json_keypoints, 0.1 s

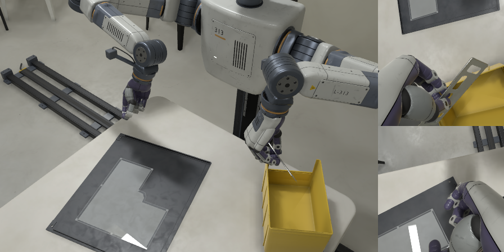R 486 -130 155, 68 26 -69, -39 -67 -63, 34, tips 15 13 110, 15 80 110, 6 44 74, -10 40 66, -22 39 59. L 414 322 265, -32 44 -84, -63 57 53, 0, tips 16 -41 124, 21 -54 125, 4 -52 125, -13 -49 122, -28 -50 110. Camera 1018 560 959, -55 -46 -70, -63 78 -1
{"right": {"points": [404.7, -161.1, 237.7, 496.2, -111.6, 172.0, 475.4, -147.9, 137.9], "thumb": [15.4, 12.8, 109.8], "index": [15.3, 80.0, 110.1], "middle": [6.1, 43.8, 73.7], "ring": [-9.8, 40.2, 66.0], "little": [-21.6, 39.2, 59.1]}, "left": {"points": [451.8, 269.3, 366.4, 407.4, 327.3, 270.6, 420.0, 315.9, 260.0], "thumb": [15.7, -40.6, 124.0], "index": [21.1, -54.1, 125.1], "middle": [4.2, -52.2, 125.2], "ring": [-12.8, -49.3, 121.8], "little": [-28.0, -49.6, 109.6]}}

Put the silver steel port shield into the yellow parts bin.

{"right": {"points": [404.6, -160.8, 237.7, 496.3, -111.2, 172.3, 475.1, -148.1, 137.6], "thumb": [15.4, 12.6, 109.8], "index": [15.0, 80.0, 110.0], "middle": [6.1, 43.9, 73.6], "ring": [-9.8, 40.6, 66.3], "little": [-21.4, 39.2, 59.1]}, "left": {"points": [422.7, 308.2, 336.5, 388.3, 369.4, 238.6, 400.3, 356.4, 228.4], "thumb": [16.3, -53.9, 119.1], "index": [20.5, -45.8, 121.7], "middle": [4.5, -49.0, 123.1], "ring": [-12.4, -47.4, 121.1], "little": [-27.9, -49.6, 109.6]}}
